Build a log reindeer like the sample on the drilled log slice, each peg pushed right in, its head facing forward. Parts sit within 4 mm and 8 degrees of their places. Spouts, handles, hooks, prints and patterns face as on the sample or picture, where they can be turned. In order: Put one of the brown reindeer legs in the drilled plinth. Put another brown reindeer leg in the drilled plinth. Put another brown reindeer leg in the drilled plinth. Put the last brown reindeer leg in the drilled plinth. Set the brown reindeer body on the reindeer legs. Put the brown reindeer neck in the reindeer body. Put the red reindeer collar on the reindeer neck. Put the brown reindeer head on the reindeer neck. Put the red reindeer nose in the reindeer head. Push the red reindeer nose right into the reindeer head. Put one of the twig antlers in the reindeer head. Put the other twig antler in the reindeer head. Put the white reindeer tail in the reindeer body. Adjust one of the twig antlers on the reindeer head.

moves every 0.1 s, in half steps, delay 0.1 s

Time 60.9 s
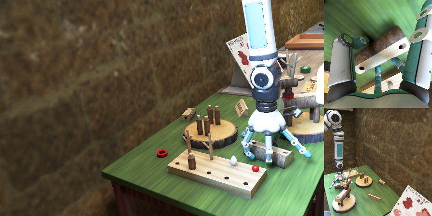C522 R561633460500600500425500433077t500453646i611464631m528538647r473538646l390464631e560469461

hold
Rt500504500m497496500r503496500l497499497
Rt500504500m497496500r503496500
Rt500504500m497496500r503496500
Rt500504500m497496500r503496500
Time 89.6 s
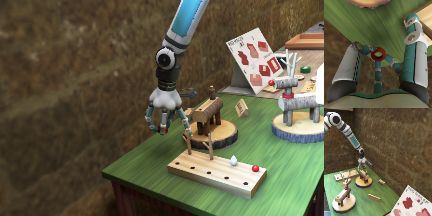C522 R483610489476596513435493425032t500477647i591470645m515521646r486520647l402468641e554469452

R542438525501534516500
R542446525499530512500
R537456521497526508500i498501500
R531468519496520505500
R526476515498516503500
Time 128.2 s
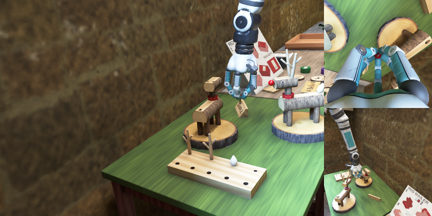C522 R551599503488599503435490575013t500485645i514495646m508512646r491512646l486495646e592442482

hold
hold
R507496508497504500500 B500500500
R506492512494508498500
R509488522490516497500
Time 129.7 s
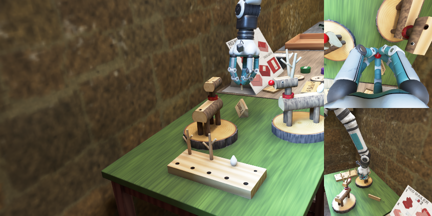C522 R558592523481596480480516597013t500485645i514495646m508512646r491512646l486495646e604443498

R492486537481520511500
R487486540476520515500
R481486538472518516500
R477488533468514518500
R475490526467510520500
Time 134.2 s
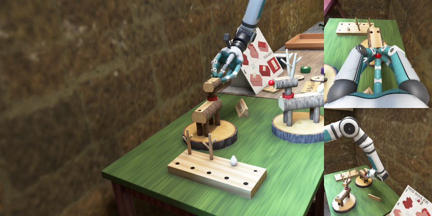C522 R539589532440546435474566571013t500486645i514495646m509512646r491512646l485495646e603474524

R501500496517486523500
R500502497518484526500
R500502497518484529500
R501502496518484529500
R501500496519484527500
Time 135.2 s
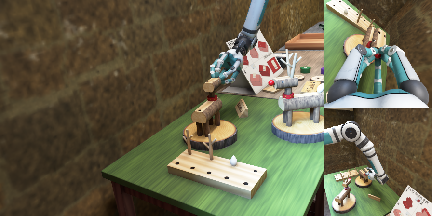C522 R538590531437538432435522572013t500486645i514495646m509512646r491512646l485495646e603479526

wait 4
Rt499514492i479509486m490482487l520508487
hold
hold
R501498498t500507496i489505493m495490494r506490494l510504494
Rt500499500i499500500m500499500r500499500l500501500
Ri501500500m500501500r499500500l499500500
Rr499500500
Rt500500499i500500499m500500499r500500499l500500499
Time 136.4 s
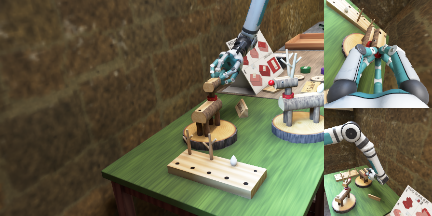C522 R538590531438537431433520572018t500483645i516494647m510514646r490514647l484495646e603480526

Rt500499499i501500499m501500499r499501499l499500499
Rt500498499i502499499m501501499l498500499
Rt500498500m501501500r499501500
R503498500t500499500i501500500l499500500
Rt500500501i502500501m501501501r499501500l500500501
Rt500499501l499499501
Rt500499501m501501500
Rt500499501m501501500r500501500
R506496505
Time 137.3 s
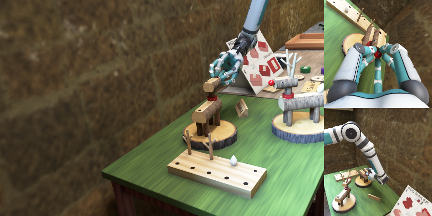C522 R538590531438537431433520572022t500481646i519494647m511516646r488516646l481494646e603480526

R511492509t500501501i498501500m499499501r501499501l500500501
R513490513t500505500i495502500m498497500r503496500l504501500
R511492511t500506500m497496500r503496500
R508494506t500506500i494502500m497496500r503495500l505502500
Rt500504500i495501500m497496500r503496500l504502500
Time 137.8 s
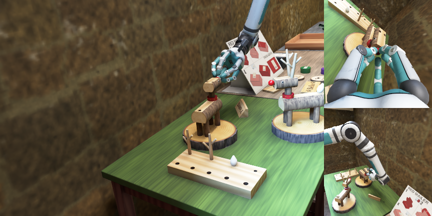C522 R541588534438537431433520572012t500487647i513496647m509512647r491512647l485495647e605479527

R499500494m497496500l504502500
R496502492t500504498i495501497m497496497r503496497l504501498
R495504491t500501499i499500499m499498499r501499499l503501500
R495502491
Rt500501500i498501500l501500500
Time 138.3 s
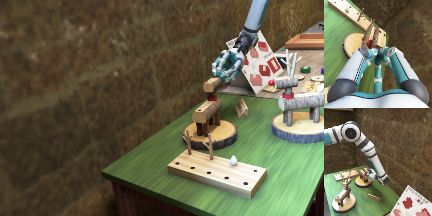C522 R539589532438537431433520572008t500488647i512496647m507510647r493510646l488496647e604480527

R498500496t500505497i492502496m496494496r504494496l506502495
Rt500506497i491503495m495494496l507502495
Rm495494496r504494496l507502496
hold
hold
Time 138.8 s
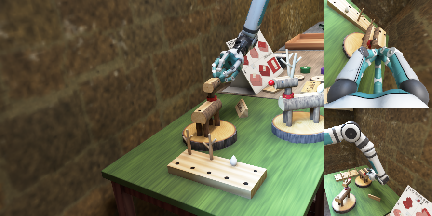C522 R539589532438537431433520572007t500489647i511497647m507509647r493509646l488496646e604480527

Rt500499501i499500500m500500501r499501501l499500501
Rt500503499i494502497m497496498r503496498l504501498
Rt500505497i492502496m496494496r504495497l507502496
Rt500506497i491503495m495493496r505494496
hold
R501498498498502499500
R501498498495504494500i493502496m496495496r504495497l506502497
R500500497491506488500t500504498i494502497m497496497r503496498l505502498
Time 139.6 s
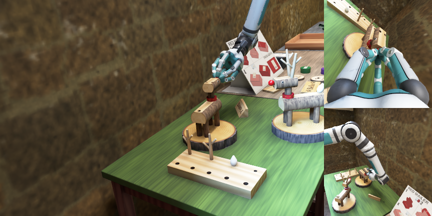C522 R539589532437537432435523572004t500490646i510497646m506508646r494508646l489497646e604480527

R501500496487508485500t500503498i495502497r502497498l504501498
R501500496482510481500t500502499i496501498m498497499r502498499l503501499
R500500497478512476500i497501498m498498499r501499499l502501499
R500500497478514476500t500502499
R499500494478514476500t500502499i497501499m498498499
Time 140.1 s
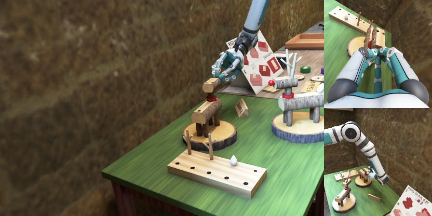C522 R539589532438538431447544572006t500489647i511496647m507509647r494509646l489497647e604480527

R501498496480512480500t500501499r501499499l502500499
R500498497483510482500i497501499m499499499
R500500497488506486500l501500499
R500500497493504492500t500501500i500500499m499500499r500499500l501500500
hold
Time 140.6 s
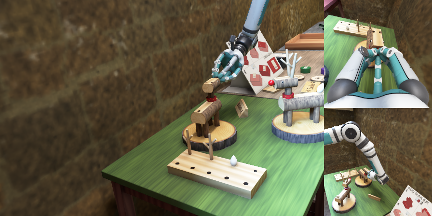C522 R539589532438537431462562568007t500488647i511496647m507510647r493509646l488496647e604480526

Rt500501500
R501498498500500500500i499501500m499499500r501499500
Ri498501500
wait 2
R506494505501500498500i497501498
R513490510504498498500t500499499i499501498m500500499r500501499l500500499
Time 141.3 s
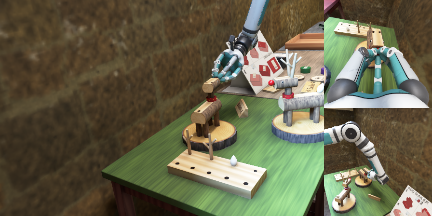C522 R539589532438537431463563568008t500488647i512496647m507510647r493510647l488496647e604479527

R511488509511494496500t500496499i503499499m502503499r498503499l497499499
R506488505517488491500t500493500i507498500m504506500r496506500l494498500
R502486501524484488500t500490500i510497500m506508500r494508500l491497500
R500484497528482486500t500489500i511496500m507509500r493509500l489497500
R499484494530478488500t500489500i511496500m507509500r493510500l489496500
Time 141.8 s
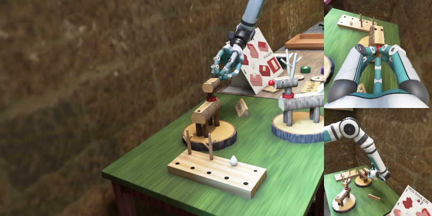C522 R541587534447552433460555573024t500479647i519494646m512516647r489516646l482494647e603471522

R496484495530478488500t500489500i511496500m507510500r493510500l488496500
R495486491530476488500t500489500i512496500m507510500r493510500l488496500
R494486488530476488500t500489500i512496500m507510500r493510500l488496500
R491486488529476489500t500489500i512496500m507510500r493510500l489497500
R491486488529476489500t500489500i511497500m507510500r493510500l489497500
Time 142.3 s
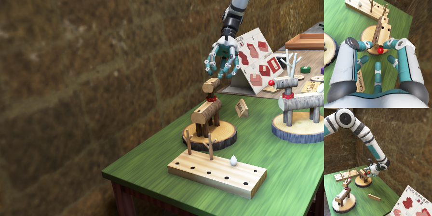C522 R540584532468574441449539577059t500462647i536488646m522530646r478530646l464488646e599461513

R493488487527474491500t500489500i511497500m507509500r493509500l489497500
R491490485527472491500t500489500i511497500m507509500r493509500l489496500
R491490485529472492500t500492500i509497500m505507500r494507500l491497500
R491490485528474494500
R493492487528472494500
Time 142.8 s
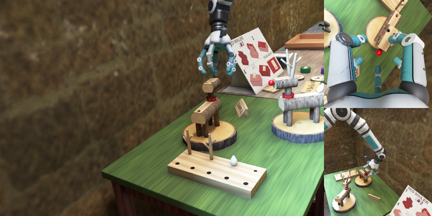C522 R537582529489591459432523570092t500445647i552483646m532544647r468544646l448483646e595453502

R491492485525472494500
R491492485525472494500
R492492484526470495500
R491492485525470497500
R492492484524470495500
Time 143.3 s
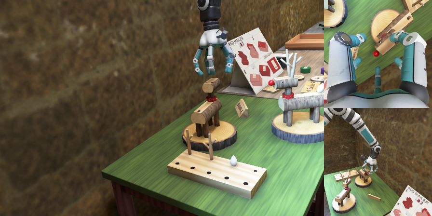C522 R535581526500598479417512555094t500445647i553483646m532544646r467544646l447483646e592448493

R493494487521474496500
R494494488518476499500
R496496489516478499500
R496496489516478499500
R497498490516478499500
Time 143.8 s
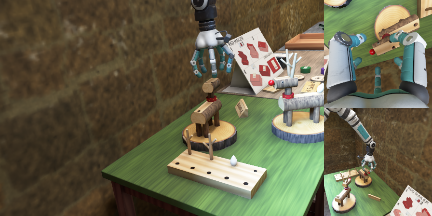C522 R533580523506600497407506536094t500445647i553483646m532544646r467544646l447483646e590445485

R497500490514480498500
R498500493510486500500
R498498496507490500500
hold
R503498500
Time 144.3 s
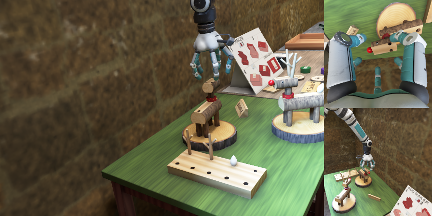C522 R531580522506600508403504522094t500445647i553483646m532544646r467544646l447483646e590444482

R504498498500500500500
hold
R503498500
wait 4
R503498502
R505498504
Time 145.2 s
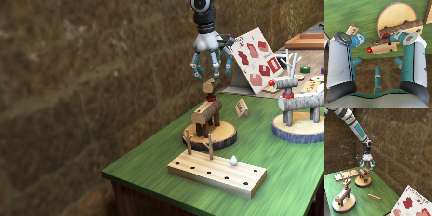C522 R531580522506599508403504522094t500445647i553483646m532544646r467544646l447483646e590444482

hold
hold
hold
R503508500
R503518500
R503530500
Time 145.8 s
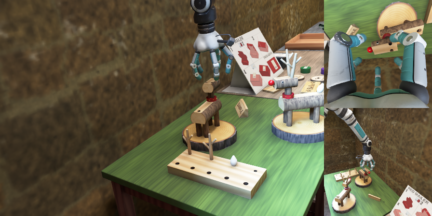C522 R532581522506599508403504522094t500445647i553483646m532544646r467544646l447483646e589445483

R503536500
R504532501
R504522501
R503512500
hold
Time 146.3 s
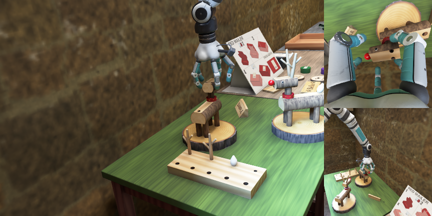C522 R532589522506600508403504523094t500445647i553483646m532544646r467544646l447483646e586449485

hold
Rt500502500i498500500m499499500r501499500l502500500
Rt500505500i495501500m497496500r503496500l505501500
Rt500505500
Rt500505500i496502500m497496500r503496500l505502500
Rt500505500i496502500m497496500r503496500l505502500
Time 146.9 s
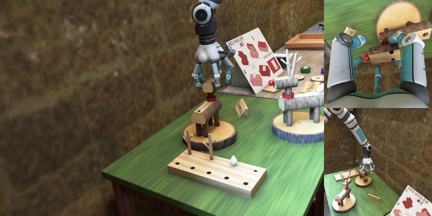C522 R532589522506600508403504522083t500451647i548484646m529540647r470540646l453484647e586449485

Rt500505500i496502500m497496500r503496500l505502500
Rt500505500i496501500m500499500r503497500l505502500
Rt500505500i501500500m501500500r503497500l499500500
Rt500505500i501500500r503496500l499500500
Rt500505500r503496500
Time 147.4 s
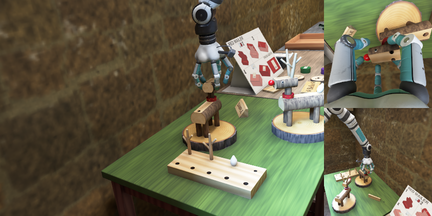C522 R532589522506599508403504522074t500458647i547485646m529540647r474536646l454485647e586449485

Rt500505500r503496500
Rt500505500r503496500
Rt500505500r503496500
Rt500505500r503496500
Rt500505500r503496500
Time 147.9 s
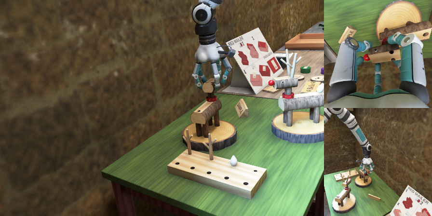C522 R532589522506599508403504522063t500466647i547485646m529540647r478530646l454485647e586449485

Rt500505500r502496500
Rt500505500r503496500
Rt500505500r503497500
Rt500501500r503497500
Rt500501500m500499500r500499500l501500500
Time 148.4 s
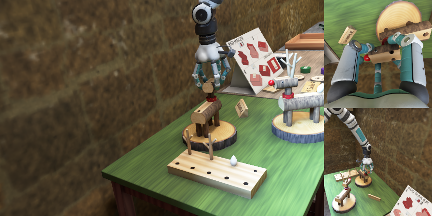C522 R532589522506599508403504522056t500472647i547485646m529540647r482525647l454485647e586449485

Rt500504498i495502499m496495499r502496498l506502499
Rt500507497i492503499m494492498r504494497l509503498
hold
Rm497494499r504494497
Ri496503499m499494499r504493497l504501499
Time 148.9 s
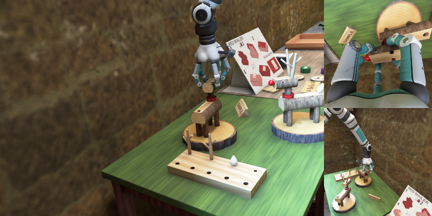C522 R532589522506599508403504522053t500473646i543485646m526538646r483525646l458486646e586449485

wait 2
Rt500510496i490505498m495489498r507489495l509503498
Rt500515493i482508495m490482495r511482491l517506496
Rt500516492i481509494m490481494r512481489l519507495
R503498500499498502500i484510494l518506495
Ri487511495m493482494r510480489
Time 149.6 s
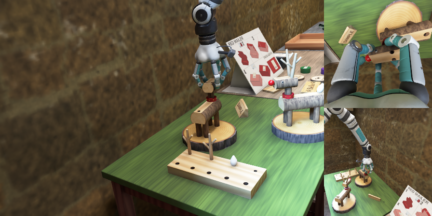C522 R532589522506600508403504522049t500474646i538484645m524536646r484525646l460487645e586449485

Rr509479489
Ri488512495
hold
hold
Ri488513495m494481494r508478489
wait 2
R503496500500502500500t500512494i492513496m497484495r505481491l513505496
R503498500503506500500t500510495i495513497m499485496r503482492l510504497
R504498498503508500500t500509496i496513498m500487497r502483494l508503498
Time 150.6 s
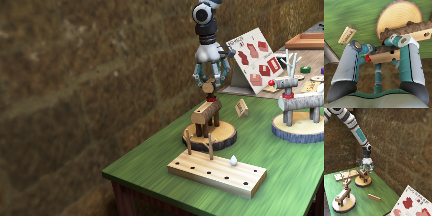C522 R532590522506599509403504523049t500474646i539485645m524536646r484524646l460487645e585449484

R505500496503508500500i497512498m501488497r501484494l507503498
R506500499503508500500t500508497m502488498r501486495l506503499
R506500499503506500500i498510499m503488498
Rm503489498r501487495l506503499
Rt499507497l505503499
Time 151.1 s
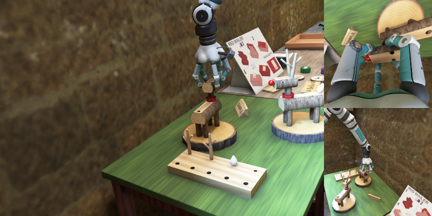C522 R532589521507599511404504529051t500473646i540485646m524537646r483524646l459487646e585449484

Rt499507497i498510499
Rt499507497i499509499r501488495
hold
Rt499507497m503490499r501488496
Rt499507497
Rt499507497
Rt499507497l504503499
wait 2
Rt499506498i500507500m503492499r501490497l503502500
R503498500t499504499i500503500m501495500r501493498l502501500
Rt500501499i500502500m501498500r500497499l501500500
Rt500500499i500501500m501500500r500500499l500500499
Rt500499500i501500500m501500500r499500500
Rm501500500r499500500l499500500
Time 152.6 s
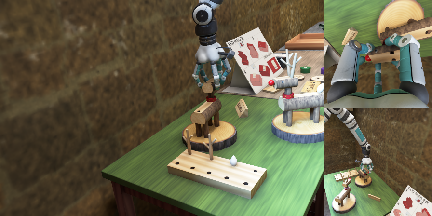C522 R532589521507599511404504529054t500472646i541483646m525539646r482526646l457486646e585449484

Rt500499500i502500500m501501500r499500500l499500500
Rt500497500i504500500m503502500r498502500l497499501
Rt500491500i509499500m506506500r493508500l493498500
Rt500485500i511499501m508508500r491511500l490497501
Rt500483500i512498500m508508500r491512500l489496500
Rt500484500i512498500m508508500r492511500l488496500
Rt500488500i510498500m506507500r494509500l490497500
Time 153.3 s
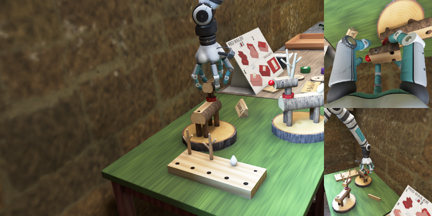C522 R532589521507599511404504529088t500452647i556482646m535548646r472539646l445482646e585449484

Ri506498500l494498500
Ri501499500m501501500r498503500l498499500
Ri499500500m499499500l501500500
Ri498501500m499498500l502501500
Ri497501500m498498500l503501500
Rm498498500l503501500
Ri497501500m498498500l503501500
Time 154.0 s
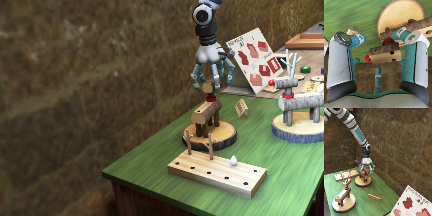C522 R532589521507599511404504529098t500445647i558481646m536550646r468545646l442481646e585449484

Ri497501500m498497500l503501500
Ri497501500l503501500
R504496501i497501500m498497500l503501500
R504486501i497501500l503501500
R502472501m498497500
R503456500
R504448498t500502500i498501500r501498500l502500500
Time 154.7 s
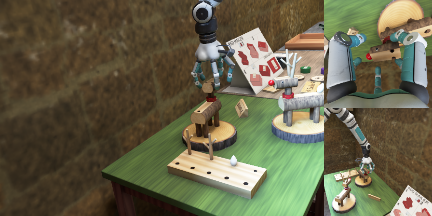C522 R532584521507599511404504529094t500445647i553482646m533545646r468545646l447483646e588446482

R499456492501494506500t500505500i495502500m498497500r503496500l505501500
R492472481503484510500t500508500i492503500m496494500r505493500l508502500
R486482469502476514500t500510500i490503500m494492500r506491500l510503500
R480486460502470517500t500511500i490503500m493491500r506491500l510504500
R477490455504468518500t500511500i489503500m493491500r507490500l511504500
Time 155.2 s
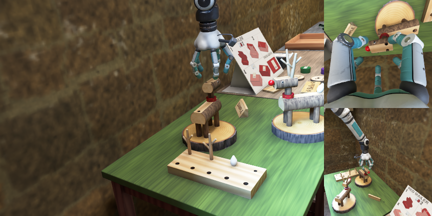C522 R529577515496599513401494513073t500457647i543486646m527538647r474536646l457486647e593439477

R475496450504466518500t500511500i489504500m493490500r507491500l511504500
R473500449505464516500t500511500i489504500m493490500r507491500l511504500
R473504449505464516500t500511500i489504500m493490500r507491500l511504500
R473508446506464515500t500511500i489503500m493491500r507490500l511504500
R473510446507464510500t500511500i489503500m493491500r507490500l511503500
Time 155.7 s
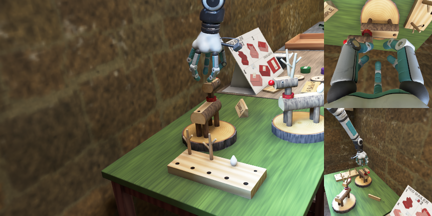C522 R521577503478597513403481483041t500472647i529491647m518525647r483523647l471491647e594437471

R475510450505466506500t500505500i490503500m494491500r503495500l511503500
R476510456503470502500t500505500i495502500m497495500r503496500l506502500
R483508467503478500500t500501499i499501499m499498499r501498499l502501499
R487508475503482500500t500505498i495502497m497495497r504494497l505502497
R485510471501480498500t500501500i498500500m499498500r501498500l502500500
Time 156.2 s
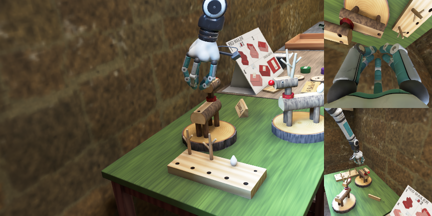C522 R514581491472595511413479456020t500482646i518494646m511515646r489515646l483495646e590439467

R481514463502474497500t500501499i498500499m499498499r501498499l502501499
R474520455503470492500t500502499i496501498m497497498r502497498l504501498
R471526450503466487500t500503499m497496498r503496498l505502498
R471532450502464484500
R474536455501466483500
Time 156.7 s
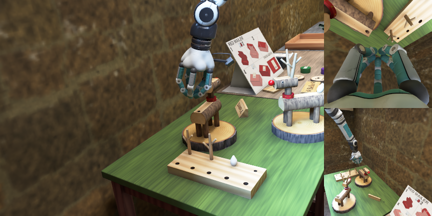C522 R506587478479598506427488432011t500486645i513495644m508511644r492510644l488496644e581445464

R480534464501470483500t500497502i503499503m502504503r497504503l495498503
R485532471499476484500r497504502l495498502
R490526480499482489500m502503502
R494524488497486490500
R496526489499486489500
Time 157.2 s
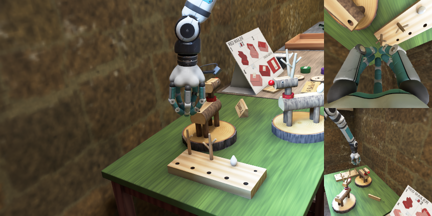C522 R502596471491600502442496419018t500483647i516494647m510514647r490514646l484495646e573455462

R496532489498484486500
R498528493499486489500
R500520497498492493500
R503508500498496496500
R502502501
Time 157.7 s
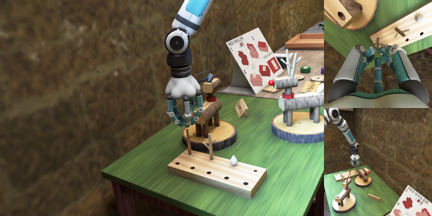C522 R501603469500600500450500413018t500483647i516494647m510514647r490514646l483494646e568462461

hold
hold
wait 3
R503504500
R504514501
R503526502
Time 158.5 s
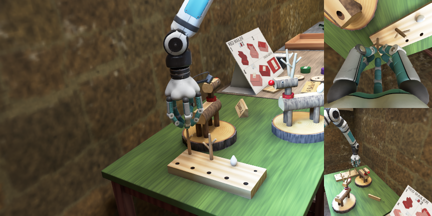C522 R501604469500600500450500413018t500483647i516494647m510514647r490514646l483494646e567464462

R502534504
R502530501
R503520500
R503508500
hold
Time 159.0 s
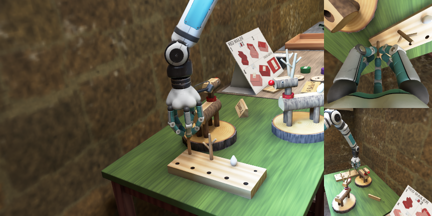C522 R501611470500600500450500413018t500483647i516494647m510514647r490514646l483494646e564469462

hold
Rt500504500i497501500m498497500r502498500l503501500
Rt500506500i495502500m497496500r503497500l504502500
Rm497495500r503496500
Rt500506500i495502500m497495500r503496500l504502500
Rt500506499i495502499m497495499r503496500l505501500
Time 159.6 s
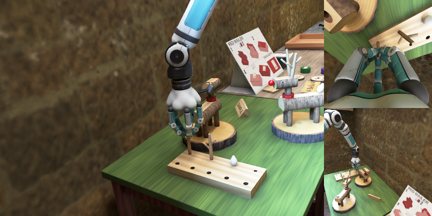C522 R501611470500600500450500413009t500488647i512496647m507510647r492511647l487496646e564469462

Rt500506500i494502500m496494501r503496500l505501500
Rt500502499i492502501m498497500r503495500l506501500
Ri492502501m499498498r504493501l508502501
Rt500505498i492502499m496494497r502496498l508502501
Rt500515492i481507485m488483489r510486488l516505488
